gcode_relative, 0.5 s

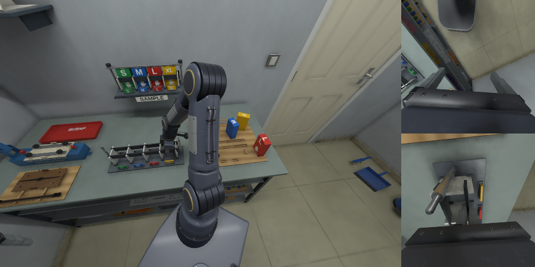R 372 -372 93, 21 15 -97, -57 82 0, 5. L 409 175 302, 0 0 -100, 0 100 0, 110. Base. Head -63 49. Camera 7 -70 737, 29 -59 -75, -89 -45 0

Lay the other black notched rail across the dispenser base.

T1 G91 G1 X0.2 Y0.1 Z-0.1 A-0.1 B0.1 C0.0 S15.9
